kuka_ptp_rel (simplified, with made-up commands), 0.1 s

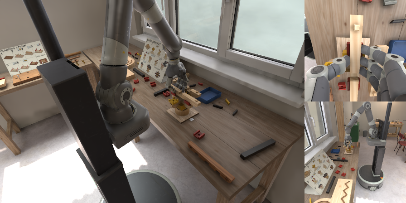R joints -16 18 -7 127 -8 38 8, 486 66 165, 6 -2 -100, 99 -16 6, 18, tips 0 -22 175, 30 19 178, 0 19 178, -30 20 177. Torso joints 794. Base. Camera -184 -589 754, 47 66 -58, 76 -64 -11

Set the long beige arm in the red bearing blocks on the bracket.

PTP_REL {A1 -0.02, A2 0.09, A3 0.01, A4 -0.04, A5 0.02, A6 -0.05, A7 0.04}
GRIP(3.1)
SET_thumb({thumb_x 0.0, thumb_y -10.8, thumb_z 5.3})
SET_index({index_x 0.0, index_y 4.9, index_z 1.8})
SET_middle({middle_x 0.0, middle_y 6.7, middle_z 2.7})
SET_ring({ring_x 0.0, ring_y 4.6, ring_z 1.6})
